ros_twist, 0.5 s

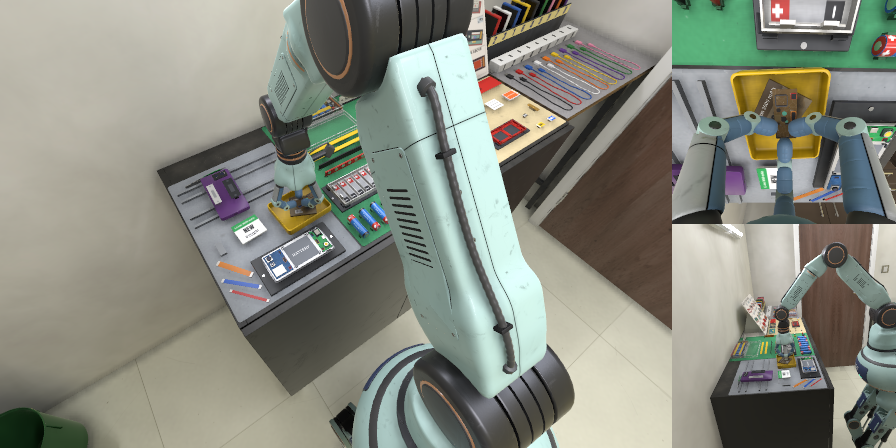R 480 -38 33, -1 0 -100, -87 48 1, 16, tips 0 -17 133, 12 7 133, -14 9 133. Camera 29 169 643, 47 -33 -82, -57 -82 0

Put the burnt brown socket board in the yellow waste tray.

twist: {linear: {x: 0.001, y: -0.002, z: -0.038}, angular: {x: 0.00, y: 0.00, z: 0.00}}
gripper: {position: 0.001}
thumb: {thumb_x: 0.000, thumb_y: 0.000, thumb_z: 0.000}
index: {index_x: 0.000, index_y: 0.000, index_z: 0.000}
middle: {middle_x: 0.000, middle_y: 0.000, middle_z: 0.000}
